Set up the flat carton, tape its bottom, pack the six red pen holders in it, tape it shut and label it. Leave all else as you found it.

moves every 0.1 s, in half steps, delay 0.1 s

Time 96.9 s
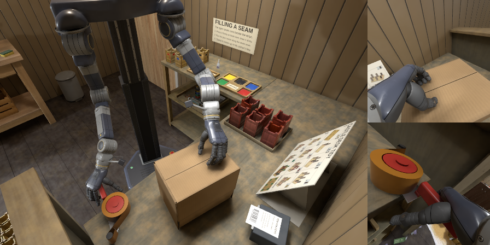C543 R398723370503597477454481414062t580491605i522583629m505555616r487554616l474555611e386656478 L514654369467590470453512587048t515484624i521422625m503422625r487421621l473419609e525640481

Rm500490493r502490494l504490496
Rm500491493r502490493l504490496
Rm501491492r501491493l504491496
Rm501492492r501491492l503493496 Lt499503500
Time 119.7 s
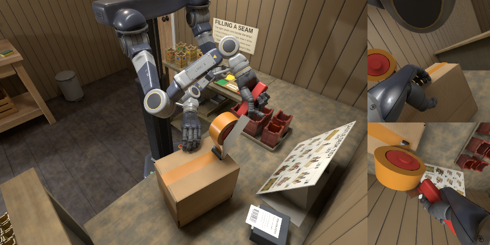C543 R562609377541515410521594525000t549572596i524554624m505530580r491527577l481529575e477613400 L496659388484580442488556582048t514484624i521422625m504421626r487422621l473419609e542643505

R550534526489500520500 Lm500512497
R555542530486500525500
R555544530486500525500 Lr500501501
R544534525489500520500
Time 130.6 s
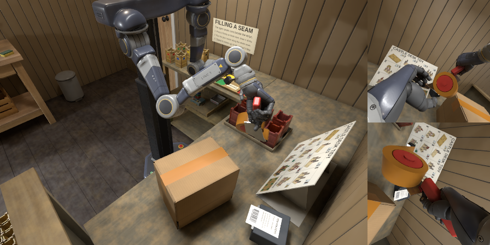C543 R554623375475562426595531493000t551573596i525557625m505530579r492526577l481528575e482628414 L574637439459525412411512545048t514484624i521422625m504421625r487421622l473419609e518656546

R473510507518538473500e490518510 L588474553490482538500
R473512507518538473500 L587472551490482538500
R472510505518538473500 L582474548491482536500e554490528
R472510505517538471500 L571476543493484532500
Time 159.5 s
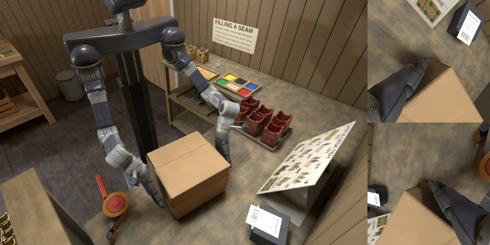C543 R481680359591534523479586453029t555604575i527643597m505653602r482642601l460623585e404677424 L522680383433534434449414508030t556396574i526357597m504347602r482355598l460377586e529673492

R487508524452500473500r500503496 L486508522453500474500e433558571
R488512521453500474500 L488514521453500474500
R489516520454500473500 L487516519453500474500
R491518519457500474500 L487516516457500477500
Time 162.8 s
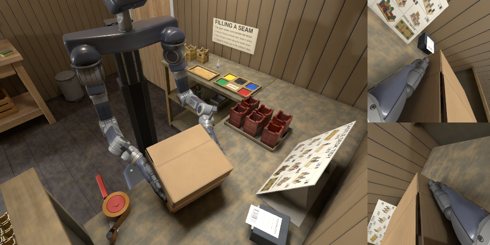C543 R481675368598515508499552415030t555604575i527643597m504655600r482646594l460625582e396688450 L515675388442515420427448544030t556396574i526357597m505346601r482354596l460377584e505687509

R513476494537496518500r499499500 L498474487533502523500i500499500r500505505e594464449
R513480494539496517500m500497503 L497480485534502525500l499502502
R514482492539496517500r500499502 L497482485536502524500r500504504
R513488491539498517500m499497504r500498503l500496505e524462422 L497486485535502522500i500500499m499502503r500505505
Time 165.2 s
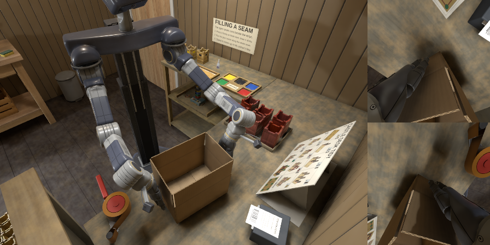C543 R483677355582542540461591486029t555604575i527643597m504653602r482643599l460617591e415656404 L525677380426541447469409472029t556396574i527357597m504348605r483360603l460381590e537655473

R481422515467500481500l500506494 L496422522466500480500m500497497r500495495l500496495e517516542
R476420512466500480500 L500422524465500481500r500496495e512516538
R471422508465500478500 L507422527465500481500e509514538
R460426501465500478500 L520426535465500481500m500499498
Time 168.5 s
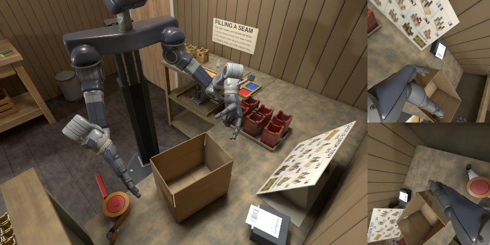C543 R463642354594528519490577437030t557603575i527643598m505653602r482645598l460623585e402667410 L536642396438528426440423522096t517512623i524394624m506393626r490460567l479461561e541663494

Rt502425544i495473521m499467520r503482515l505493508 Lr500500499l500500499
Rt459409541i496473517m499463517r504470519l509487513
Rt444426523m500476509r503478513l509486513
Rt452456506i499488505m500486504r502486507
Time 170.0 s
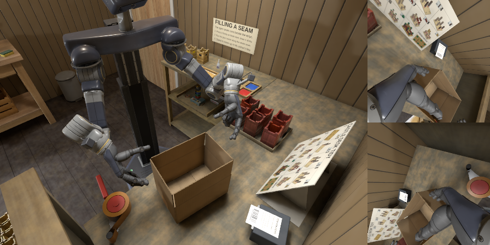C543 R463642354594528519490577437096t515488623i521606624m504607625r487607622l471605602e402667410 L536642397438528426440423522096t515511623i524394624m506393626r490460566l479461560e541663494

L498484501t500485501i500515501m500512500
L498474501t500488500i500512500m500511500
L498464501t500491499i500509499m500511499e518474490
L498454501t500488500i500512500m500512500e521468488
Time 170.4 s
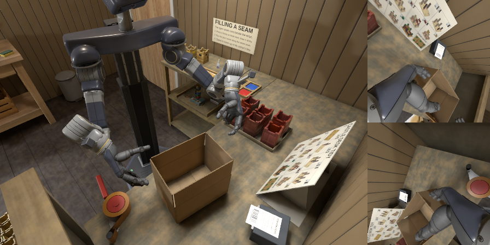C543 R463642353594528519490577437096t515488623i521606624m504607625r487607622l471605602e402667410 L536637397438528426440423522072t515495624i524410625m506407625r490460566l479461560e543660493

L498450501499502498500t500486500i500513500m500512500e520466483
L497454502t500487500i500512500m500512500e517472486
L498466501500500500500t500490500i500512500m500512500
L498480501t500491500i500512500m500512500
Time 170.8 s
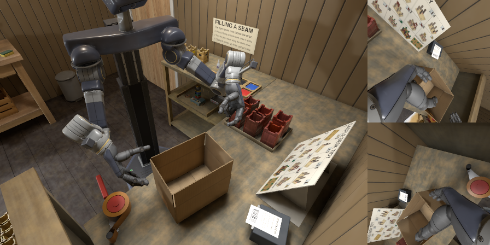C543 R463642354594528519490577437096t515488623i521606624m504607625r487607622l471605602e402667410 L536628397438528427439424522041t515480624i524426625m506423625r490460566l479461560e547653490

Lt500491500i500512500m500512500
Lt500491500i500505500m500511500
Lt500497500i500504500m500505500
Lt500496500m500504500
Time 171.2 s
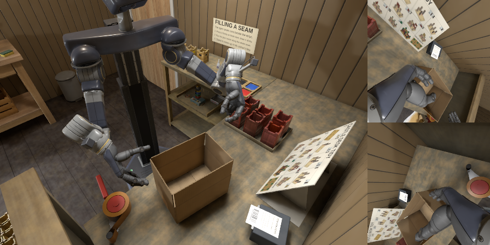C543 R463642354594528519490577437096t515488623i521606624m504607625r487607622l471605602e402667410 L536627397438528427439424522020t515471625i524437626m506436625r490460566l479461560e547653490

Lt500498499i500503499m500501499
Lt500492498i499505499m500504499r500499498l500500498
Lt500498500i500501500m500501500r500499500l501500500
Lt500495499i499502500m500503500r500500499l500500499 B498496498
Lt500504501i500498501m500499501r500500501l500500501 B494486495
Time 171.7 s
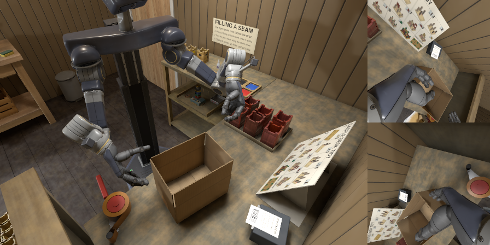C543 R463642353594528519490577437096t515488623i521606624m504607625r487607622l471605602e401667410 L535627396438528427440423522013t515466624i523440625m506438625r490459565l479461559e546653489

Lt500502500 B490476491
R486498500499500498500 Lt500503501 B489473490
B492481493
hold
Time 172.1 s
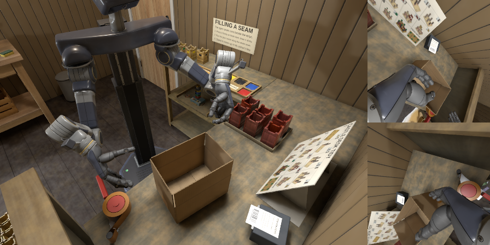C543 R446642352595527516489576436096t515488623i521606624m504607625r487607622l471605602e388667410 L519626393436528428439424524016t515469624i523438626m506438626r490459566l478461559e535653486

hold
R523500506
hold
hold
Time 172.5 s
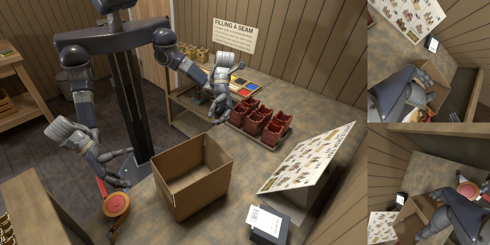C543 R450642352594528517488576436096t515488623i521606624m504607625r487607622l471605602e389667410 L524628393436527428441423524016t515469624i523438626m506438626r490459566l478461559e536653486

L484494501
hold
hold
hold
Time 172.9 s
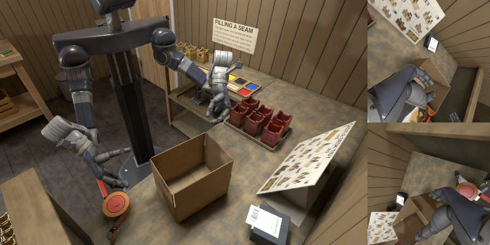C543 R447642352595528516489576436096t515488623i521606624m504607625r487607622l471605602e388667410 L521627393436528428440424524016t515469624i523438626m506438626r490459566l478461559e535653486

hold
hold
hold
hold
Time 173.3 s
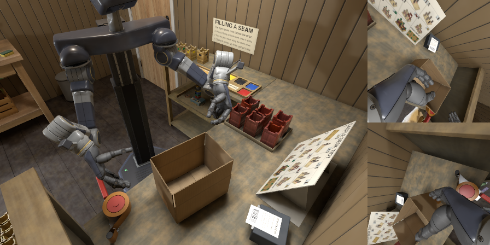C543 R448642352595528517489576436096t515488623i521606624m504607625r487607622l471605602e388667410 L522627393436528428440424524016t515469624i523438626m506438626r490459566l478461559e536653486

hold
hold
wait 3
R493498500497496502500 L514504510503504493500
R487498499491490504500 L531510517506510488500
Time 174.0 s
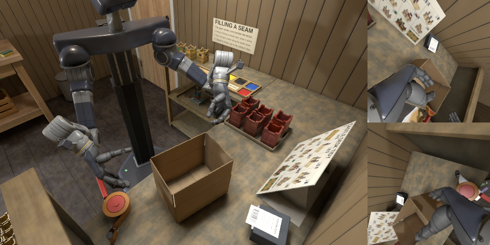C543 R448642352594529517489576436096t515488623i521606624m504607625r487607622l471605602e388667410 L523628394436529429439425524016t515469624i523438626m506438626r490459566l478461559e536652486

R483496497486482508500 L554516525511516480500
R478496496481476511500 L572522533515522472500
R474496494476474512500 L585526538517524469500
R471496493475472513500 L589528540519526467500e527458525
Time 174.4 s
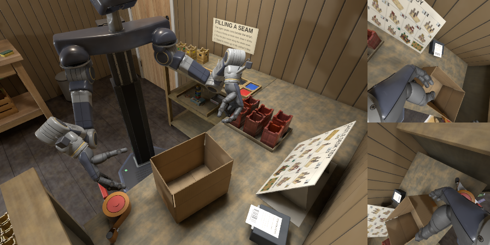C543 R443642351588538528495565424096t515488623i521606624m504607625r487607622l471605602e385664407 L538633401433548443430434526016t515469624i523438626m506438626r490459566l478461559e540647491

R471496493475470513500 L590530542519528465500e527454525
R471494493475470513500 L590530542519528465500
R472494495475470513500 L590532542519528465500
R472496495475472513500 L589532540519528465500
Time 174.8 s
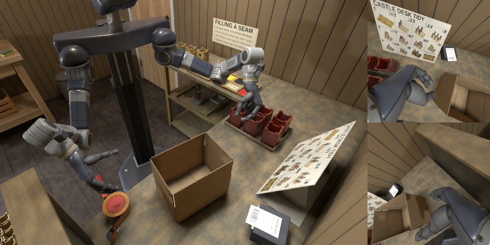C543 R437642350576553538509550414096t515488623i521606624m504607625r487607622l471605602e380660403 L559641411439572466421449534016t515469624i523438626m506438626r490459566l478461559e545638496

R472496495475472513500 L587530541519526465500
R472494495475470513500 L587530541519526465500e512466514
R472496495473470514500 L587532541520528462500e510470515
R472496495473472514500 L587532541518528463500e508476511
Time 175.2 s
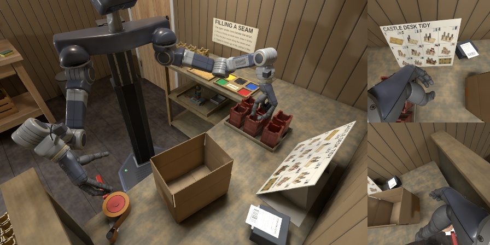C543 R430642348561568541524534409096t515488623i521606624m504607625r487607622l471605602e376656401 L579649421456589490418464544016t515469624i523438626m506438626r490459566l478461559e548631499

R473496497475472513500 L586534542519528465500
R473496497476470512500 L585534541519526465500
R474496498478472513500 L580530537518526466500
R476496497479476512500 L571528536515524470500
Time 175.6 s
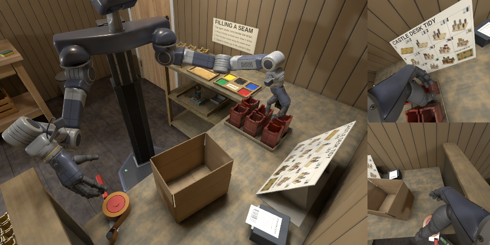C543 R424641347545580539541520411096t515488623i521606624m504607625r487607622l471605602e373653399 L599657430480597510421478557016t515469624i523438626m506438626r490459566l478461559e548629501

R482496498483482507500 L554522528513518476500
R486498500489486505500 L535516519509512484500
L517506510503506490500
R496500501498498501500
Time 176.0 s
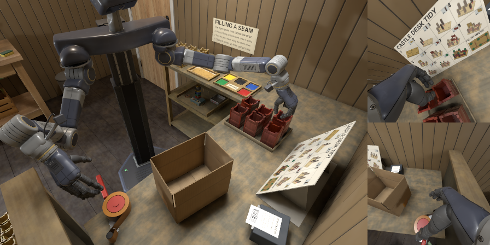C543 R421641346537586536550515415096t515488623i521606624m504607625r487607622l471605602e371651398 L609661435494598518424483563016t515469624i523438626m506438626r490459566l478461559e548629502

hold
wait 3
L496498501
hold
hold
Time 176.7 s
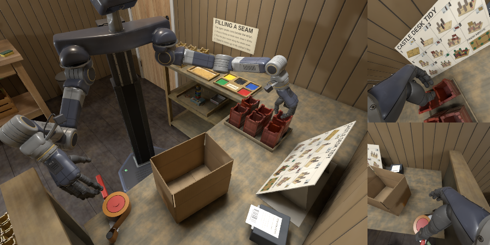C543 R421641346537586536550514415096t515488623i521606624m504607625r487607622l471605602e371651398 L609661435494598518424484563016t515469624i523438626m506438626r490459566l478461559e548630503

hold
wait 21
L500512497
L505530494
L512552489e496510483
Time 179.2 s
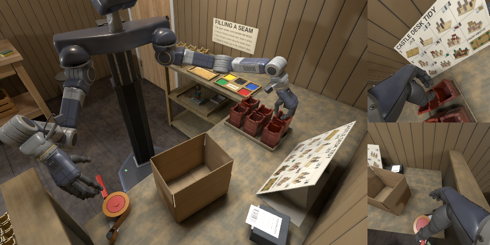C543 R421641346537586536550514415096t515488623i521606624m504607625r487607622l471605602e371651398 L610664434494598518424484563016t515469624i523438626m506438626r490459566l478461559e548631502

L517566486
L515572487
L513570491500498500500
L508558494
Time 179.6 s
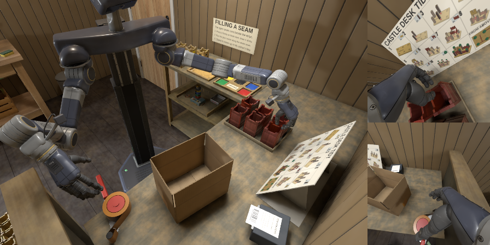C543 R422641346537586536550514415096t515488623i521606624m504607625r487607622l471605602e371651398 L614680431493598519424483562016t515469624i523438626m506438626r490459566l478461559e546635497

L503546498
R498498504 L500536500
L498530501
L497522500
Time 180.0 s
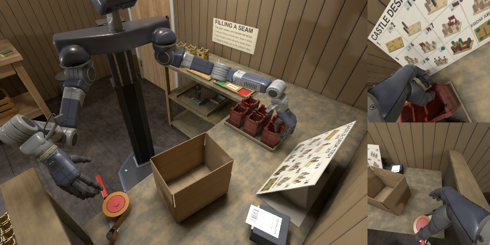C543 R421641346537586536550514415096t515488623i521606624m504607625r487607622l471605602e371651398 L614689430493598518424483562016t515469624i523438626m506438626r490459566l478461559e545638495

L498514501
hold
L497500502
hold
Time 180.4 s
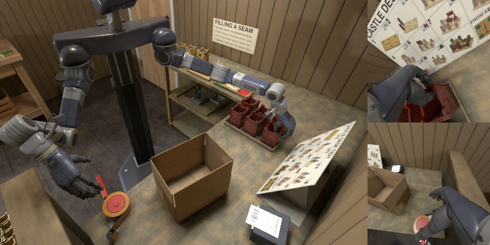C543 R422641346537586536550514415096t515488623i521606624m504607625r487607622l471605602e371651398 L614691430494598518424483562016t515469624i523438626m506438626r490459566l478461559e545639495

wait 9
Lt500494500i500506500m500506500
hold
Li500507500m500506500
Lt500495500i500507500m500506500
Lt500497499i500503499m500502499
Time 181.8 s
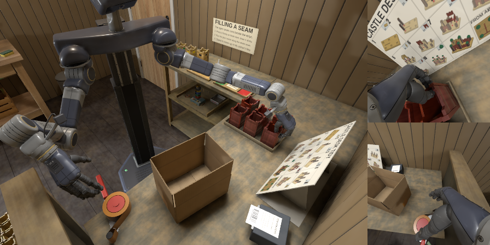C543 R422641346537586536550514415096t515488623i521606624m504607625r487607622l471605602e371651398 L614691430494598518424483562006t515464625i524443626m506443626r490459566l478461559e545639495

Lt501488496i499506497m500505497r500500498l500500498
Lt502480492i498508496m500507495r500500497l501500497
Lt502477491i498510495m499509495
Li497512495m499510495r500500497l501499497
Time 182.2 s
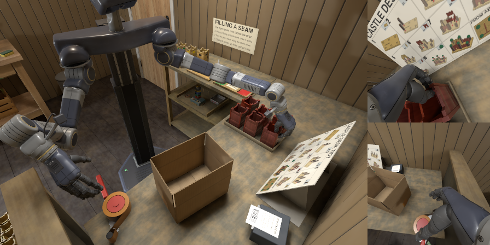C543 R422641346537586536550514415096t515488623i521606624m504607625r487607622l471605602e371651398 L614691430494598518424483562003t515463624i524445626m507444625r490459564l479461557e545639495

Lr500500497
Ll501499498
Lr500500497l500500498
hold
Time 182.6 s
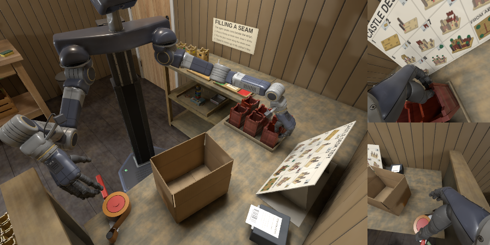C543 R422641346537586536550514415096t515488623i521606624m504607625r487607622l471605602e371651398 L614691430494598518424483562003t515463624i523445625m506445625r490460560l479460554e545639495

Lt503478491r500499497l500500498
hold
hold
L497494502r499499498l500499499
L497488502
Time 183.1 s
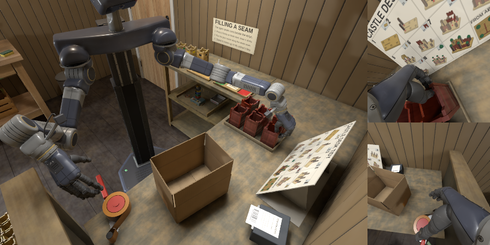C543 R422641346537586536550514415096t515488623i521606624m504607625r487607622l471605602e371651398 L614691430494598518424483562003t515462624i523445626m506445625r490459557l479460552e545639495

L497474502
L498456501r500499499l500499499
L498436501e510468500
L496416501e511458502
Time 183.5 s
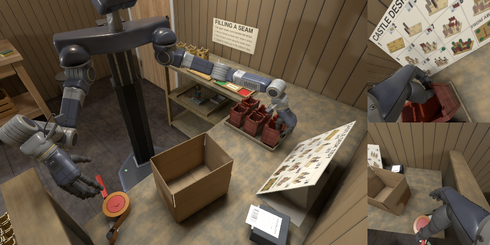C543 R422641346537586536550514415096t515488623i521606624m504607625r487607622l471605602e371652398 L614683430494598518424484562003t515462624i523445626m506445625r490457556l478458551e546636496

L494400502
L490392497
L479398490500502500500
L459410480500504500500
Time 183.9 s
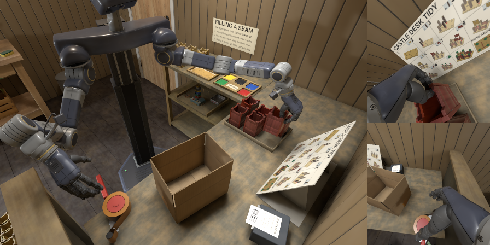C543 R422641346537586536550514415096t515488623i521606624m504607625r487607622l471605602e371651398 L612661429494598518424484563003t515462624i523445626m506445625r490457556l478458551e548626496

L441424471500506500500
L422436462500508500500e501476492
L410444455501508502500
L407446455501508502500
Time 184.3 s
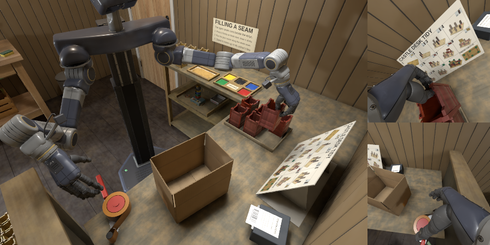C543 R422641346537586536550514415096t515488623i521606624m504607625r487607622l471605602e371651398 L597647421495598518427484567003t515462624i523445626m506445625r490457556l478458551e549621494

L407448450500508500500
L407448450500508500500
L405448452501508502500e489474456
L406450453501508502500e487468458
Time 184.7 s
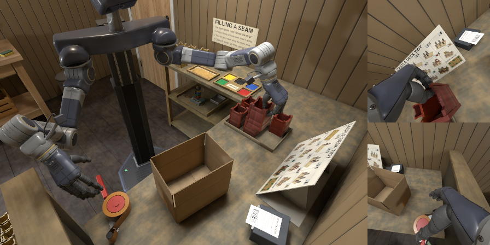C543 R422641346537586536550514415096t515488623i521606624m504607625r487607622l471605602e371652398 L577636410496598519431484571003t515462624i523445626m506445625r490457556l478458551e547617487

L406456453500508500500e484472453
L402464451500510500500e479478446
L401476449501510502500e475482444
L400484448501510502500e472484442
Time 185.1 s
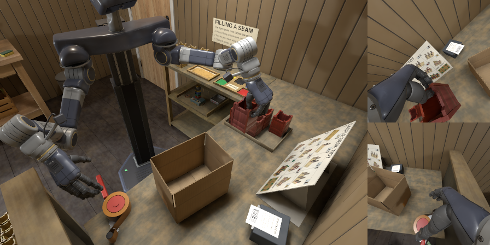C543 R421641346537586536550514415096t515488623i521606624m504607625r487607622l471605602e371651398 L556628398498598519437484576003t515462624i523445626m506445625r490457556l478458551e543612477

L400492448500508500500m500509496e469490446
L398496449500508500500
L398496449500510500500
L398498449498510501500
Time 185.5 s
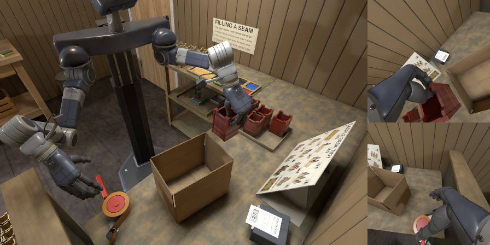C543 R421641346537586536550514415096t515488623i521606624m504607625r487607622l471605602e371652398 L534627386499598519442484580003t515462624i523445626m507444625r490457556l478458551e536610464

L401498449498508501500e452486441
L408498452500508500500
L421498460500508500500
L441500471500506500500
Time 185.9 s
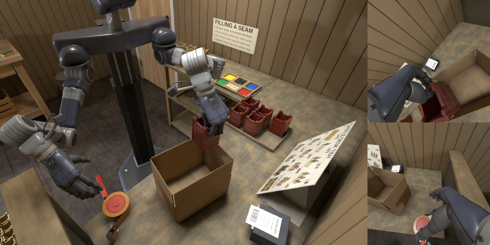C543 R421641346537586536550514415096t515488623i521606624m504607625r487607622l471605602e371651399 L514627375500598519447484583003t515462624i523445626m507444625r490457556l478458551e526608453

L463498482
L485498496498502501500
hold
hold
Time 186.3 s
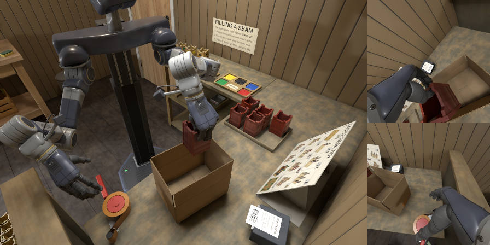C543 R421641346537586536550514415096t515488623i521606624m504607625r487607622l471605602e371651399 L509627372501598519449484584003t515462624i523445626m507444625r490457556l478458551e523608450

hold
L500498503
hold
L501498504
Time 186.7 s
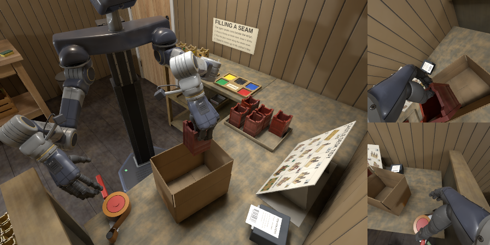C543 R421641346537586536550514415096t515488623i521606624m504607625r487607622l471605602e371651399 L509627372500598519449484584003t515462624i523445626m507444625r490457556l478458551e523608450

hold
hold
hold
hold
hold
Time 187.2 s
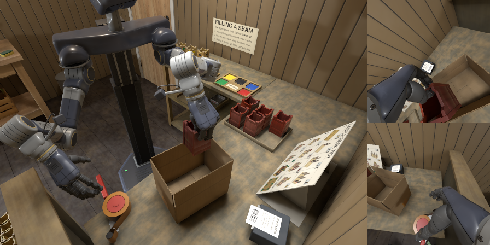C543 R421641346537586536550514415096t515488623i521606624m504607625r487607622l471605602e371651399 L510627372500598519449484584003t515462624i523445626m507444625r490457556l478458551e523608450

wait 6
Lt504478491i498511496
hold
hold
hold
hold
hold
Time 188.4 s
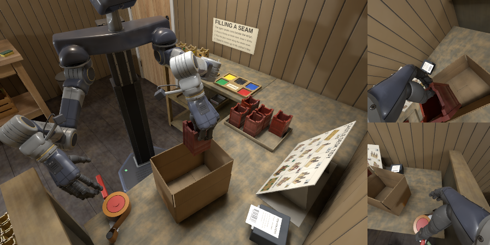C543 R421641346537586536550514415096t515488623i521606624m504607625r487607622l471605602e371651399 L510627372500598519449484584003t516462624i524445626m507445625r490457556l478458551e523608450

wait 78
L507514510
L514532517t504478491i497512495m499508497
L523556526e532540524
L527574532e535550532
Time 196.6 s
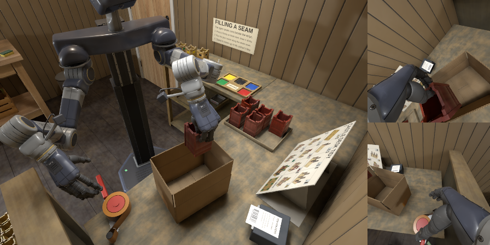C543 R421641346537586536550514415096t515488623i521606624m504607625r487607622l471605602e371651398 L512634375501598519449484584003t516462624i524445626m507445626r490457556l478458551e527613454

L526588533e534560538
L521596530e525564536
L513602522e517566535
L506604515e508564529
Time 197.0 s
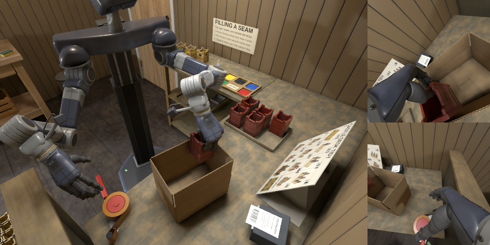C543 R421641346537586536550514415096t515488623i521606624m504607625r487607622l471605602e371651398 L517656381500598519449484584003t516462624i524445626m507445626r490457556l478458551e533627462

L502604510e500558522
L500600507e497552519
L497588507e493544515
L497574507e492536510
